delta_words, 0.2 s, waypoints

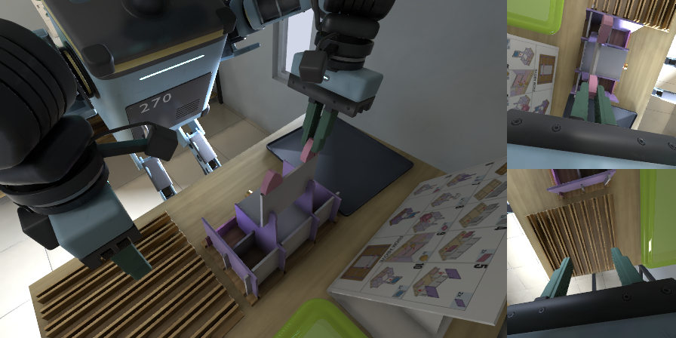R -165 284 138, 0 100 0, 66 0 -75, 60. L 85 268 306, -15 98 -13, -66 0 75, 11. Base. Camera 1322, -3 73 68, 100 4 0

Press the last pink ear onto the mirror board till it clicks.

R right 0 tipaway 0 L down 6 close 11 B500500500
